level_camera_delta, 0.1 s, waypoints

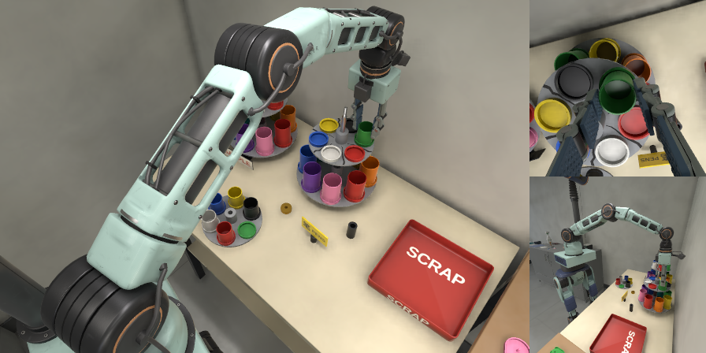R 220 675 694, 7 100 7, 73 0 -68, 41. Base. Camera 905, -5 78 62, 100 6 0

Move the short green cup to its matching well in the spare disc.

R499463491500500500498 B501501500
